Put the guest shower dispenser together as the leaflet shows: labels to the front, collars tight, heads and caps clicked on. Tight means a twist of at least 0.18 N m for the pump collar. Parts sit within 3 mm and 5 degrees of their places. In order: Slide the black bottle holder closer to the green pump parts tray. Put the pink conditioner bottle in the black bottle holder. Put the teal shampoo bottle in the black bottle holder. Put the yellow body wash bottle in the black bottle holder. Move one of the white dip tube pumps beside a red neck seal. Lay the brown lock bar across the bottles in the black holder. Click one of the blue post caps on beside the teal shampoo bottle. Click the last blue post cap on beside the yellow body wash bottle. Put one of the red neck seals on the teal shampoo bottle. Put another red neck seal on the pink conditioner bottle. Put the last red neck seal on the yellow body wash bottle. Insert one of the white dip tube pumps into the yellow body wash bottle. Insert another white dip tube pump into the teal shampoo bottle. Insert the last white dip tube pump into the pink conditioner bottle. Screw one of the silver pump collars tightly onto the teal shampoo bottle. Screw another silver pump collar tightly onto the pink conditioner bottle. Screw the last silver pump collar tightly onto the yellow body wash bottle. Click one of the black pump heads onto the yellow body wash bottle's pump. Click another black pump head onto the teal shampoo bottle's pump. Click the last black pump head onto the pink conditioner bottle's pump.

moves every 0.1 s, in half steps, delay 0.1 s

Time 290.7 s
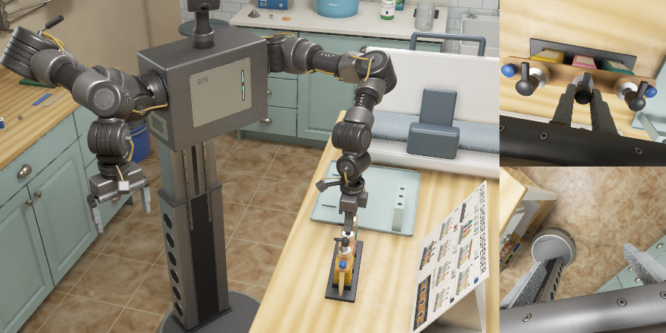C532 R422713522500600500420500440110e375625561 L565772586500600501531499595035e585674637

hold
hold
L500496500
L498478499
L494454500500500500520
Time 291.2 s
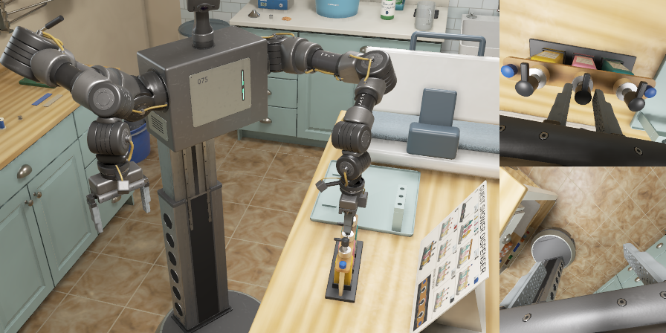C532 R422712523500600500420500440110e375624561 L564771587500600501531499595030e585673637

L475432506
L452424515
L446430514
L455448512
L471468509500500500500e488470498
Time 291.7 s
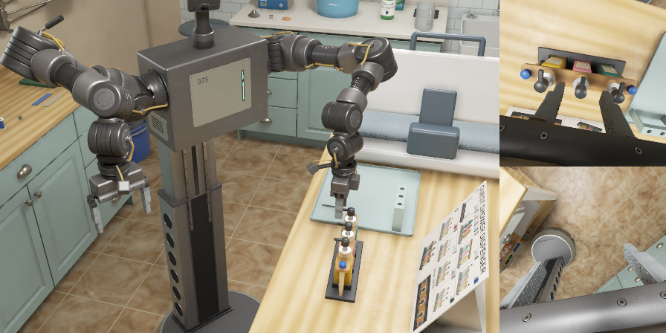C532 R422712523500600500420500440110e375624561 L556755589500600500530500595050e583662638

L482480504e493474502
L492490504e494484500
Le496494499
L499500502
hold
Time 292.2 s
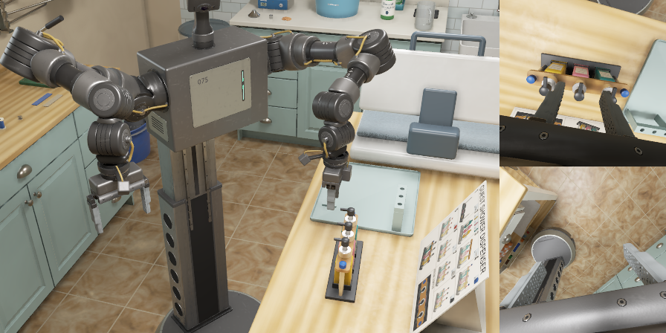C532 R422712523500600500420500440110e375624561 L553751590500600500531500595050e582658638

hold
hold
hold
hold
hold
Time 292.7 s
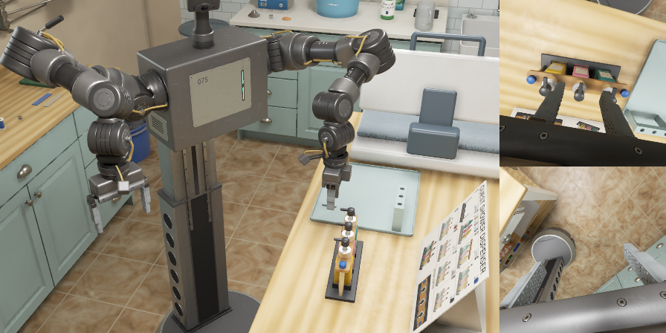C532 R422712523500600500420500440110e375624561 L552751590500600500531500595050e582658638

hold
hold
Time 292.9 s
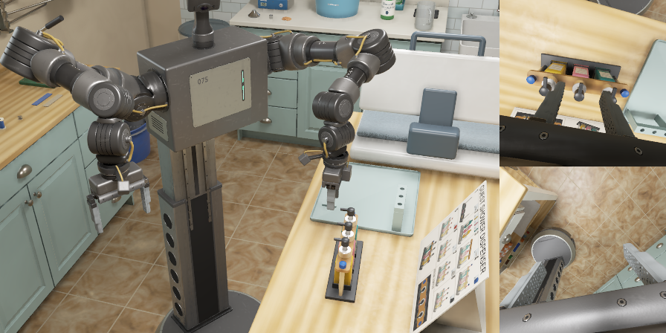C532 R422712523500600500420500440110e375624561 L553751590500600500531500595050e582658638

hold
hold
L500500500
done
